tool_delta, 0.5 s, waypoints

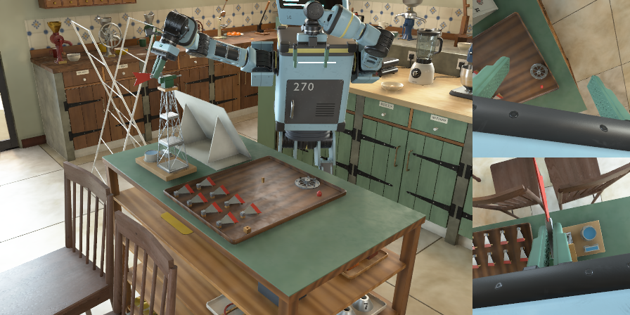R -306 393 1697, -40 86 -32, -64 -1 77, 7. L 294 386 1832, 0 100 0, 100 0 -2, 110. Base. Camera 1692, 0 40 92, 100 1 0

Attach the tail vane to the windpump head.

R500500501500499500513 L500500500 B500500500
